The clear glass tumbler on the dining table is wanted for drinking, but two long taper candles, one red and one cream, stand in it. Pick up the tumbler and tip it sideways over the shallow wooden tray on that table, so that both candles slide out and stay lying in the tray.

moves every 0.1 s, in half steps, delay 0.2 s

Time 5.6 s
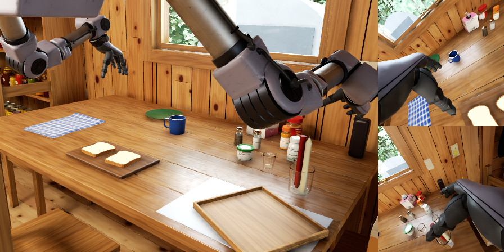C517 R604557485465555576590500543096t515488623i526605624m505606625r484606622l460602603e533530388 L427556599500600500442500419096t515512623i526395624m505394625r484394622l460398603e381533509

R500512500e500512500 L500512500e500512500
R500524500e500524500 L500524500e500526500
R500536500e500538500 L498538499e500538500
R500544500e500542500 L500546500e500542500
R500554500e497544503 L500554500e501546496
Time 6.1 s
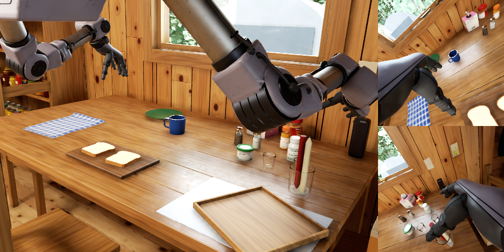C517 R604560485465555576590500543096t515488623i526605624m505606625r484606622l460602603e533533388 L427559599500600500442500419096t515512623i526395624m505394625r484394622l460398603e381535509

R500552500e499544502 L500550500e500544497
R500542500e500542500 L500542500e500542500
R500540500e501542498 L502540501e500542500
R500542500e500542500 L500542500e500544500
